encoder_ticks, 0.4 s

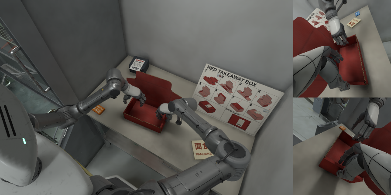R joints 63 46 -81 94 101 -42 -46, 604 -98 866, 0 0 -100, -6 100 0, 23, tips 15 31 135, 25 70 136, 7 70 135, -11 70 131. L joints 27 18 -26 113 39 -95 -10, 573 94 923, -6 12 -99, -52 84 13, 78, tips 11 -4 134, 25 -98 135, 6 -98 135, -12 -98 132. Torso joints 811. Base. Camera 119 -300 1827, 48 32 -82, 53 -85 -2
2769,2573,1126,3121,3200,1566,1520,23,15,31,135,25,70,136,7,70,135,-11,70,131,2352,2250,1751,3330,2492,971,1932,78,11,-4,134,25,-98,135,6,-98,135,-12,-98,132,811,0,0,2048

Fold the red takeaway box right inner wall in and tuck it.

2769,2574,1126,3124,3198,1566,1523,22,16,31,135,25,71,136,7,70,135,-11,70,131,2351,2251,1751,3329,2492,972,1931,78,11,-4,134,25,-98,135,6,-97,135,-12,-98,132,811,0,0,2048
